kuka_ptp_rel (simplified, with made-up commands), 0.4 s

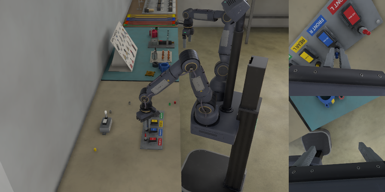R joints -12 3 -27 89 -18 83 -14, 377 -389 246, 0 0 -100, 0 -100 0, 110. L joints 9 13 -20 114 -18 45 137, 352 389 49, 0 0 -100, 45 90 0, 12. Torso joints 497. Base. Camera -231 1576 1177, 37 -74 -57, -90 -43 -3

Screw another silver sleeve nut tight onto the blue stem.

L: PTP_REL {A1 5.43, A2 -0.27, A3 6.20, A4 0.06, A5 -2.17, A6 0.23, A7 -41.41}
L: GRIP(8.1)
